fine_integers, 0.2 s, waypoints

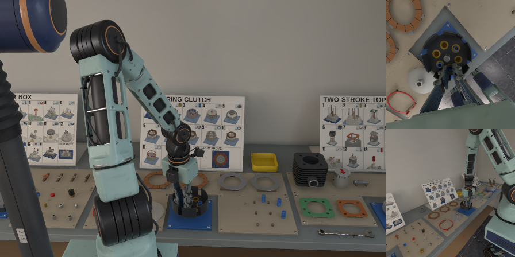R 366 -92 62, 5 -4 -100, -49 -87 1, 13. Base. Camera -544 -196 824, 88 7 -47, 7 -100 -2
36578,-9160,6244,30084,-7895,974,1274,0,0,0

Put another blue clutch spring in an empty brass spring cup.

36589,-9155,6259,30087,-7894,978,2774,0,2,0
